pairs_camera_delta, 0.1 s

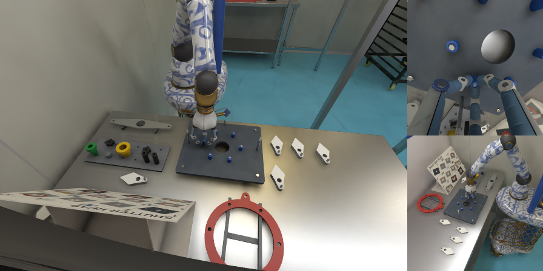R 2 21 746, -3 73 68, -12 67 -73, 10, tips 0 -14 146, 11 6 146, -11 7 146. Base. Camera 620, -1 -68 -73

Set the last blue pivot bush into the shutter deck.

position x=+0 y=+4 z=+4 rotation rx=-0.1 ry=+0.0 rz=+0.0 grip=-10 thumb thumb_x=+0 thumb_y=+11 thumb_z=-5 index index_x=-12 index_y=-8 index_z=-7 middle middle_x=+11 middle_y=-6 middle_z=-6 | base forward=+0 left=+0 turn_left=+0.0
